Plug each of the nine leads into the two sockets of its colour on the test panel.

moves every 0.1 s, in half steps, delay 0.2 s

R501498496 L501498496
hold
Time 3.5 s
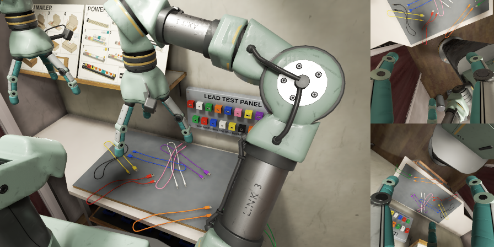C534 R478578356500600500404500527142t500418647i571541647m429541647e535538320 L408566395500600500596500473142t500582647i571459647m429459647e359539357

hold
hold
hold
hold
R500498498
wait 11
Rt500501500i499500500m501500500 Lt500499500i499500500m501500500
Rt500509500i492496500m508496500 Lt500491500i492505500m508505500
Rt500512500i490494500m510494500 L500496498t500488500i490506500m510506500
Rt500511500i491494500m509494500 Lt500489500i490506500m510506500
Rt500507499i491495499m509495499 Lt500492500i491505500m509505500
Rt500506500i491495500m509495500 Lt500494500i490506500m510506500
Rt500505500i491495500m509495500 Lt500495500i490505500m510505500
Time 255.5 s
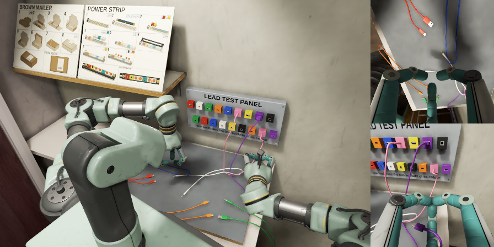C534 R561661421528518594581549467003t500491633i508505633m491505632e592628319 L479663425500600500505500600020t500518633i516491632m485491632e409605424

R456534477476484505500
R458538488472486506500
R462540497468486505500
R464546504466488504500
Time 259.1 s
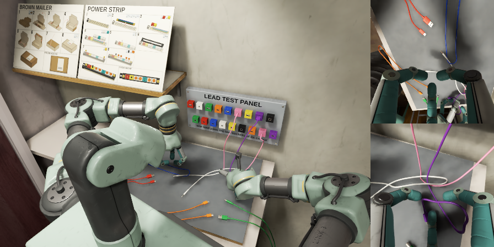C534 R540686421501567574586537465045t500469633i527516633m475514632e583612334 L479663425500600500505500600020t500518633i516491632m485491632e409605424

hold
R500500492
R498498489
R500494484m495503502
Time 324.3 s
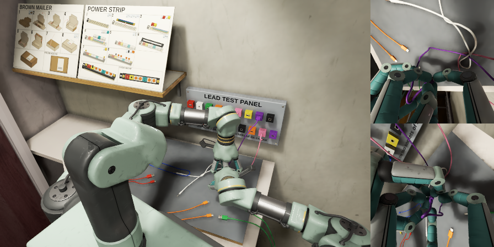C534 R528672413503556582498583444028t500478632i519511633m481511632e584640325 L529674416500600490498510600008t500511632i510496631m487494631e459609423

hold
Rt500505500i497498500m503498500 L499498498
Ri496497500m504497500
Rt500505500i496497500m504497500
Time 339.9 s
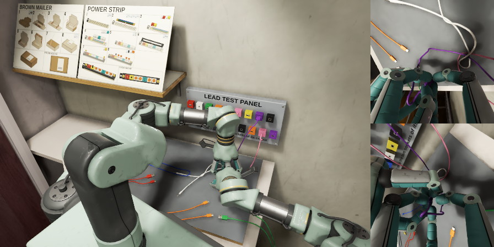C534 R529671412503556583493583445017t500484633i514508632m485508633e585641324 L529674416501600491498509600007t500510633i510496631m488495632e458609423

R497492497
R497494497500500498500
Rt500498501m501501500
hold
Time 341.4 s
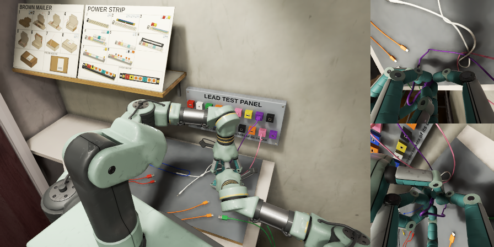C534 R529671413504547588499588453017t500483633i514509632m487509632e585644322 L529674416501600491499509600007t500510633i510497631m488495632e458609423

R500496498t500505499i496497500m503497500
Rt500505499i496497500m504497500
Rt500505500i496497500m504497500
Rt500504500i496497500m504497500
Rt500501499i497497498m502497498
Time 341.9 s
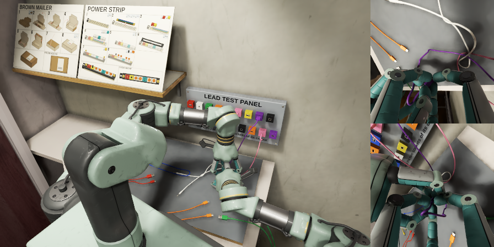C534 R529670413504547588499588453008t500489632i510507633m490507633e585644322 L529674416501600491498509600007t500510633i510497631m488495632e458609423

Rt500504497i493495495m507495495
Rt500505496i492495494
Rt500506496i492494494m508494494
Ri491494493m509494493
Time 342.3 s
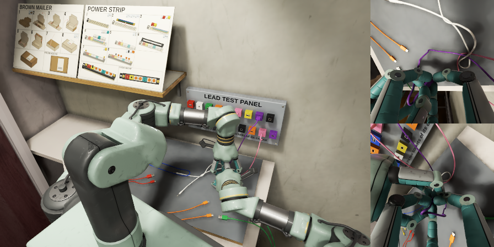C534 R529670413504547588499588453006t500490633i510506633m490506633e585644322 L529674416501600491498509600007t500510633i510497631m488495632e458609423

Rt500506496i490494493m510494493
Rt500507495i490493492m510493492
Ri489493492m511493492
Rt500508495i488493491m512493491
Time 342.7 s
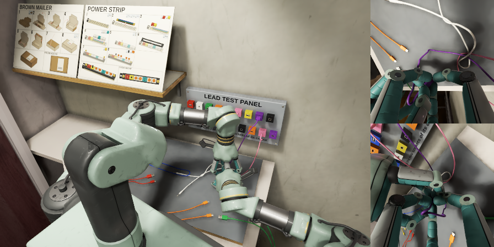C534 R529670413504547588499588453006t500490632i510506633m490506633e585644322 L529674416501600491498509600007t500510633i510497631m488495632e458609423

hold
Rt500509494i487492490m513492490 Lt500498499i495500498m505501498
Ri486491489m514491489 Lt500500501i499500500m500501500
Lt500502500i501499500m499499500
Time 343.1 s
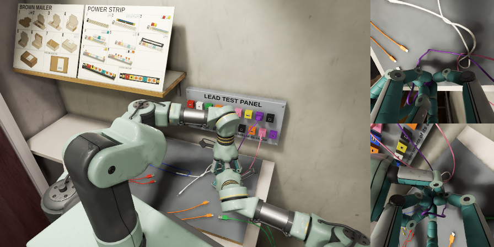C534 R529671413504547588499588453006t500491632i510506633m490506633e585644322 L529674416501600491498509600007t500510633i510496631m488494632e458609423

Rt500509493i485491487m515490487 Lt500503500i502498500m498499500
Lt500504500i503498500m497498500
Rt500510492i484490486m516490486 Lt500508501i505496500m495496500
Lt500508500i505495500m494495500
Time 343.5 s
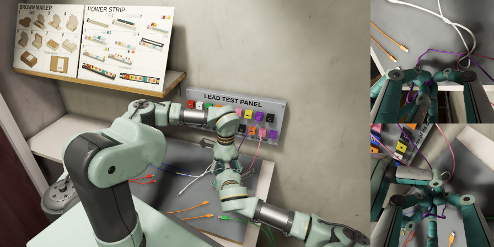C534 R529671413504547588499588453005t500491632i510506633m490506633e585644322 L529674416501600491498509600010t500512632i512496632m486494632e458609423

Rt500511492i483490485m517490486 Lt500507500i504495501m495494501
Lt500501500i503496501
Li502496501m498496500
R500498498 L500494500t500498500i501496501
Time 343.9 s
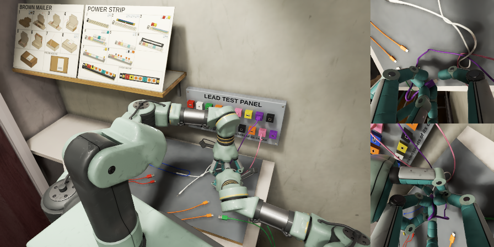C534 R529670413504547588499588453005t500492632i510506633m490506633e585644322 L529674416501600491498509600026t500522633i517492632m480490632e458609423

L500490502i501496501m500497500
L496482509
L490474518500500500500i500497501m501499501
L469468526m502500500
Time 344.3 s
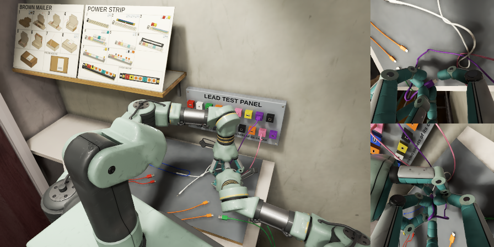C534 R529670413504547588499588453005t500491632i510506633m491506633e585644322 L529674416500600491498509600028t500520633i518489632m479487633e458609423

L441470532i499501500m503501500
L413472531i499503500m504503500
L385476529502500500500m508505498
R504496499504502501500 L368476521504500499500
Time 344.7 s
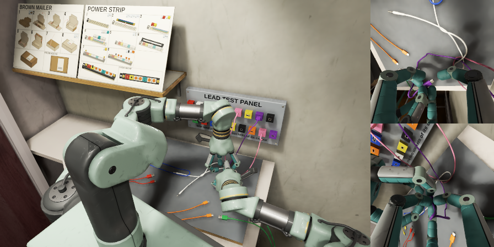C534 R529670413503547588499588453003t500492632i508504633m491506633e585644322 L524669420501600491498509600031t500520633i518488633m475486635e455606424

R516492500508506500500 L356478512508500500500m505501498
R534484502517512498500 L351476507510500500500m501500499
R560474506528518496500 L350478502512500501500
R584466509538526494500 L365480500510500500500
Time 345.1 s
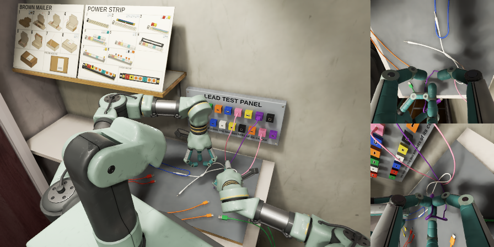C534 R531670413505545589498589455002t500492632i508504632m491506634e585645321 L503666424501600494498506600023t500520633i517490633m484491633e435604427

R606460510549532493500 L390484497508500502500
R618458513554536490500 L427488497
R624456514557538486500 L460492497
R620458524551534485500 L484496498502500500500
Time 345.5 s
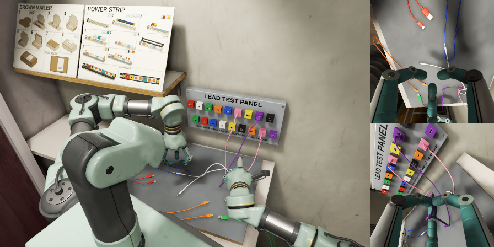C534 R544664416519525595496597475002t500492632i508504632m491506634e586650315 L482664425501600499498501600023t500520633i517490633m483490632e413602425

R609462535544530486500
R593466550534522487500
R575474567523516491500e485486540
R559482573
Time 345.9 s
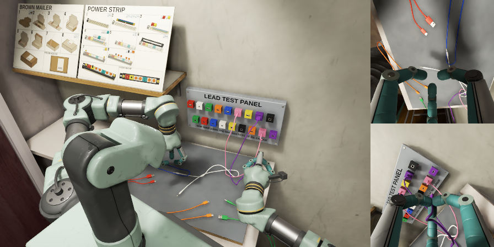C534 R564658420538498593501600502002t500492632i508504632m491506634e586656311 L479663425501600500498500600023t500520633i517490633m483490632e408602424

R543486570
R531492554
R521494536 L501496496
R512496519
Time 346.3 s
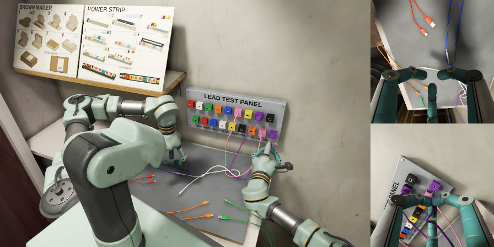C534 R573655432542490590504599509002t500492632i508504632m491506634e583653317 L479663425501600500498500600023t500520633i517490633m483490632e408602424

hold
hold
R500498498
hold
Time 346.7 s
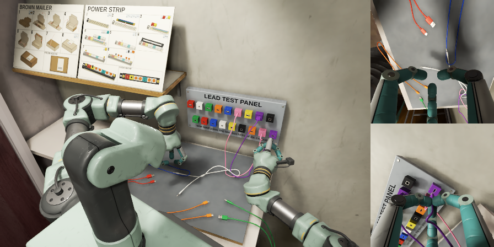C534 R575655436542490590504599509002t500492632i508504632m491506634e582651320 L479663425501600500498500600023t500520633i517490633m483490632e408602424

hold
hold
hold
hold
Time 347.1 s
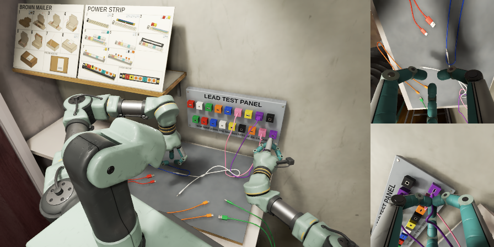C534 R575655436542490590504599509002t500492632i508504632m491506634e582651320 L479663425501600500498500600023t500520633i517490633m483490632e408602424

hold
R501496496
hold
hold
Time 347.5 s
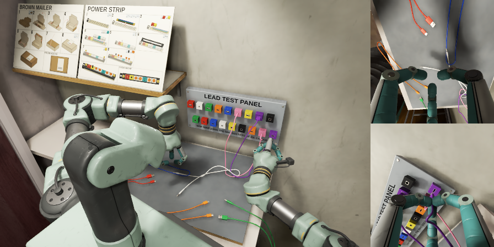C534 R575655436542490590504600509002t500492632i508504632m491506634e582651320 L479663425501600500498500600023t500520633i517490633m483490632e408602424

hold
hold
hold
hold
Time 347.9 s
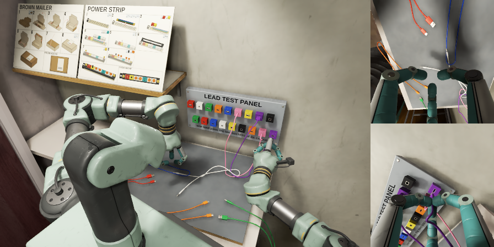C534 R575655436542490590504600509002t500492632i508504632m491506634e582651320 L479663425501600500498500600023t500520633i517490633m483490632e408602424

hold
hold
R503498503491496502500
R507498512481494504500
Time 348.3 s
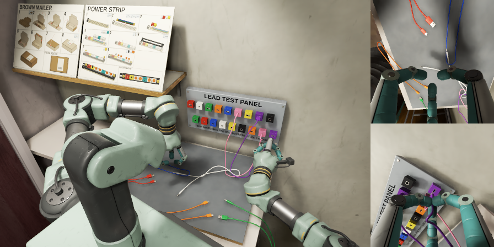C534 R575655436542490590504600509002t500492632i508504632m491506634e582651320 L479663425501600500498500600023t500520633i517490633m483490632e408602424

R513496524470492505500
R516496528466490506500
R515496526474492506500
R512496519
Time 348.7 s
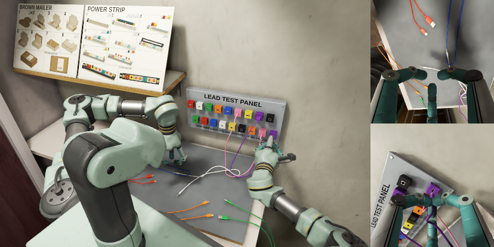C534 R576655437540498592503600501002t500492632i508504632m491506634e584647321 L479663425501600500498500600023t500520633i517490633m483490632e408602424

R507496514493498503500
R506496510
hold
hold
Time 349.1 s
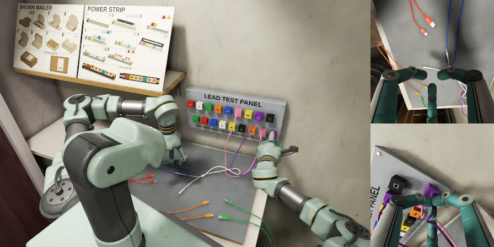C534 R578655442537510593500599490002t500492632i508504632m491506634e586640323 L479663425501600500498500600023t500520633i517490633m483490632e408602424

hold
hold
R502496500
R500496500
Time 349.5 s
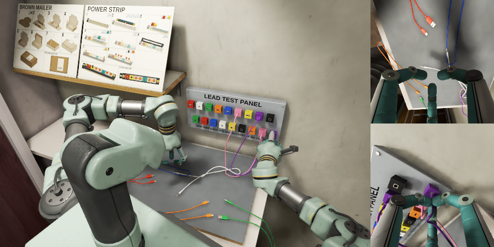C534 R578655442537510593500599489002t500492631i508504632m491506634e585640324 L479663425501600500498500600023t500520633i517490633m483490632e408602424

R499496498
R499496496
R499496498
R500496500
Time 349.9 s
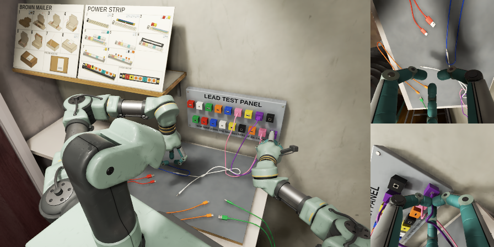C534 R578655442537510592500599489002t500492631i508504632m491506634e585640324 L479663425501600500498500600023t500520633i517490633m483490632e408602424

R501496502
hold
hold
hold
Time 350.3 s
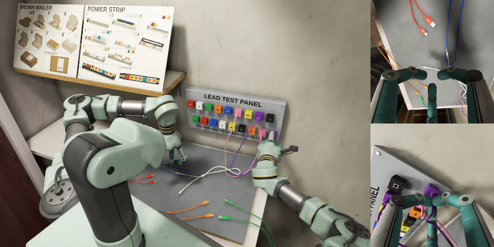C534 R578655442537510592500599489002t500492631i508504632m491506634e585640324 L479663425501600500498500600023t500520633i517490633m483490632e408602424

hold
R500496498
R499496496
hold
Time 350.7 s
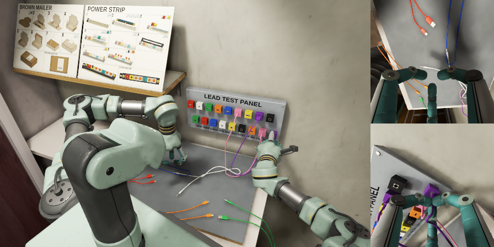C534 R578655442537510592500599489002t500492631i508504632m491506634e585640324 L479663425501600500498500600023t500520633i517490633m483490632e408602424

R497496493
hold
hold
hold
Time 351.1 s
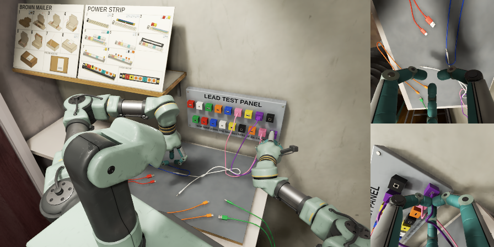C534 R578655442537510592500599489002t500492632i508504632m491506634e585640323 L479663425501600500498500600023t500520633i517490633m483490632e408602424

hold
R502498499
R502498500
R503498503
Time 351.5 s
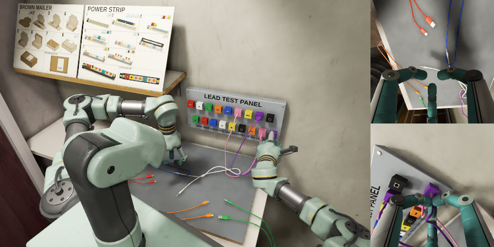C534 R578655441537510592500599489002t500492632i508504632m491506634e586640323 L479663425501600500498500600023t500520633i517490633m483490632e408602424

R503496505
hold
R503496505
hold
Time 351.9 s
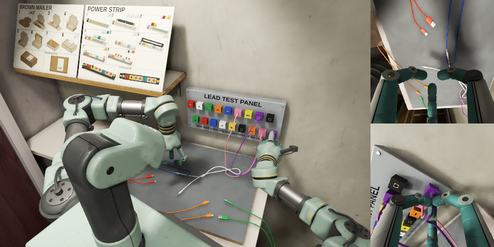C534 R578655442537510592500599489002t500492631i508504632m491506634e585640324 L479663425501600500498500600023t500520633i517490633m483490632e408602424

hold
hold
R502498500
R502498499
R501498496
